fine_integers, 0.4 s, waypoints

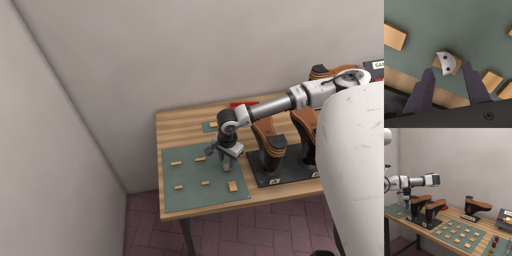R 572 281 50, 1 0 -100, 61 79 0, 37. Base. Camera 27 314 814, 69 11 -72, 7 -99 -9
57244,28078,4994,10116,29677,-5,3716,0,0,0

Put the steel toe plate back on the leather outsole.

57195,28111,2455,10146,29687,-6,3716,-3,-13,0
